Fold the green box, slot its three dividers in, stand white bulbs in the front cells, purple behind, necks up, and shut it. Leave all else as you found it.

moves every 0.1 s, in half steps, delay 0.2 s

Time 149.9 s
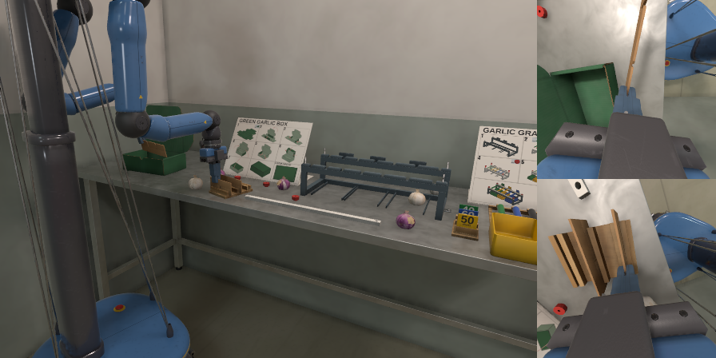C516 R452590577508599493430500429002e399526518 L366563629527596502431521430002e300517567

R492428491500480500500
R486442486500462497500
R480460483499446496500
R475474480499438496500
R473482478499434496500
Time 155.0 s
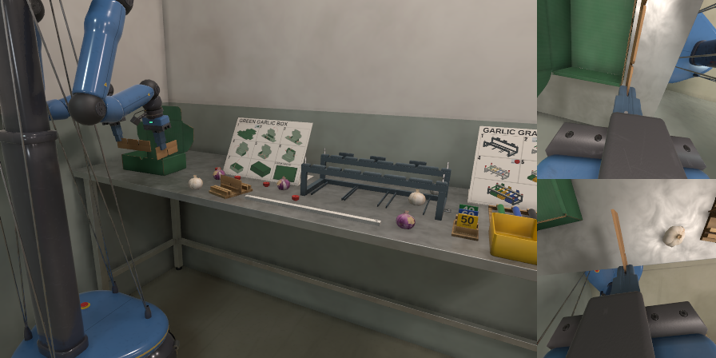C516 R395563600509598519590500457002e370517512 L334567663518598498457506410002e283527598

R457508591495500503500 L547526549495500503500
R451508603495500504500 L525544530496500502500
R450508605495500504500 L509564514
R450506601 L501576502
R450506601496498502500 L497576495
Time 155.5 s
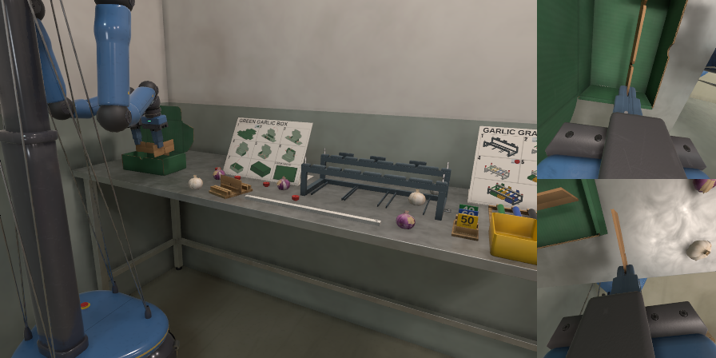C516 R384566624507599514590500457002e381526538 L346577675515599492458499409002e293525613

R450508601495498504500 L498566496
R454508599495500504500 L500546500
R457510593497500504500 L498528501
R469520570 L498512501
R479530541498500501500 L499504498
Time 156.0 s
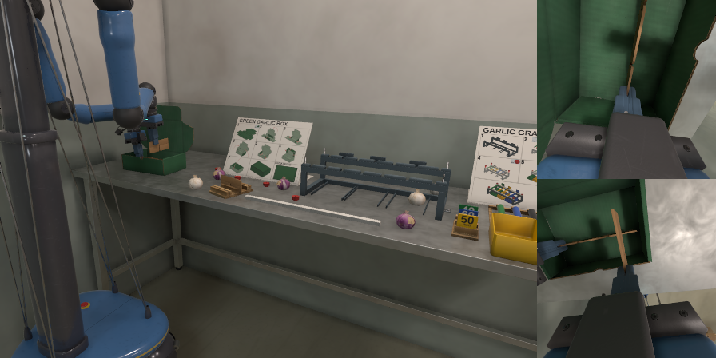C516 R371568651505599510591500458002e378525568 L345592674515599493458500409002e293525612

R492540515
R499546503
R502540499
R502530499
R500526500
